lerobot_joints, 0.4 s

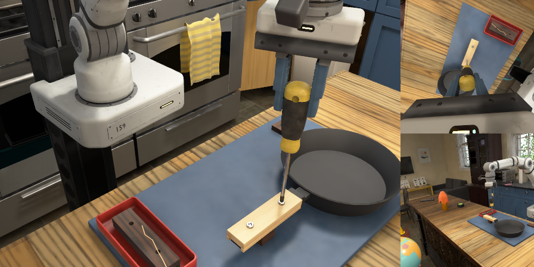R joints 9 34 59 0 87 59, 679 -102 244, 1 -1 -100, -93 -38 0, 31. Torso joints 487. Camera 896 -503 508, -57 59 -58, 72 70 0
{"j1.pos": 9.3, "j2.pos": 33.9, "j3.pos": 59.0, "j4.pos": -0.3, "j5.pos": 86.6, "j6.pos": 58.7, "grip.pos": 28, "t1.pos": 487.0}

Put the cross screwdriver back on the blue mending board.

{"j1.pos": 9.3, "j2.pos": 34.5, "j3.pos": 55.4, "j4.pos": -0.2, "j5.pos": 89.9, "j6.pos": 47.0, "grip.pos": 23, "t1.pos": 487.0}
